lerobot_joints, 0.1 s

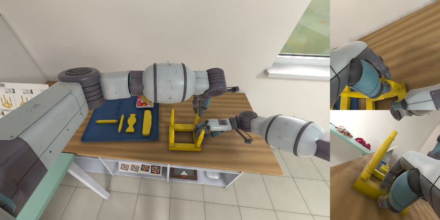R joints 80 52 -91 84 -21 52 69, 632 -141 35, -2 57 -82, -5 82 57, 18, tips 21 38 153, 30 77 154, 6 77 154. L joints 98 15 -90 95 50 -92 96, 698 -120 155, -17 -3 -99, -95 -27 17, 4, tips 22 -47 153, 33 -73 155, 8 -72 154. Torso joints 496. Base. Head 6 46. Camera 183 9 685, 69 7 -72, 10 -99 0
{"right_j1.pos": 80.2, "right_j2.pos": 52.0, "right_j3.pos": -91.2, "right_j4.pos": 84.2, "right_j5.pos": -20.5, "right_j6.pos": 52.1, "right_j7.pos": 69.5, "right_grip.pos": 15, "right_thumb_x.pos": 21.4, "right_thumb_y.pos": 38.5, "right_thumb_z.pos": 153.0, "right_index_x.pos": 30.0, "right_index_y.pos": 77.2, "right_index_z.pos": 154.3, "right_middle_x.pos": 6.1, "right_middle_y.pos": 77.3, "right_middle_z.pos": 154.3, "left_j1.pos": 97.6, "left_j2.pos": 15.3, "left_j3.pos": -89.8, "left_j4.pos": 95.4, "left_j5.pos": 50.0, "left_j6.pos": -91.8, "left_j7.pos": 96.0, "left_grip.pos": 4, "left_thumb_x.pos": 22.4, "left_thumb_y.pos": -47.5, "left_thumb_z.pos": 153.1, "left_index_x.pos": 33.3, "left_index_y.pos": -72.6, "left_index_z.pos": 154.5, "left_middle_x.pos": 8.5, "left_middle_y.pos": -71.7, "left_middle_z.pos": 154.4, "t1.pos": 496.3, "forward.pos": 0.0, "left.pos": 0.0, "turn_left.pos": 0.0, "pan.pos": 6.0, "tilt.pos": 46.0}

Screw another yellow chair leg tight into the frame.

{"right_j1.pos": 80.3, "right_j2.pos": 51.7, "right_j3.pos": -91.7, "right_j4.pos": 83.8, "right_j5.pos": -21.0, "right_j6.pos": 52.0, "right_j7.pos": 70.0, "right_grip.pos": 13, "right_thumb_x.pos": 21.1, "right_thumb_y.pos": 38.6, "right_thumb_z.pos": 153.4, "right_index_x.pos": 30.0, "right_index_y.pos": 77.3, "right_index_z.pos": 154.3, "right_middle_x.pos": 6.5, "right_middle_y.pos": 70.6, "right_middle_z.pos": 152.5, "left_j1.pos": 99.2, "left_j2.pos": 19.8, "left_j3.pos": -91.2, "left_j4.pos": 97.2, "left_j5.pos": 53.3, "left_j6.pos": -76.1, "left_j7.pos": 69.2, "left_grip.pos": 0, "left_thumb_x.pos": 22.4, "left_thumb_y.pos": -62.5, "left_thumb_z.pos": 147.1, "left_index_x.pos": 32.3, "left_index_y.pos": -66.6, "left_index_z.pos": 152.5, "left_middle_x.pos": 8.4, "left_middle_y.pos": -66.2, "left_middle_z.pos": 151.7, "t1.pos": 495.6, "forward.pos": 0.1, "left.pos": -0.1, "turn_left.pos": 0.0, "pan.pos": 6.0, "tilt.pos": 46.0}
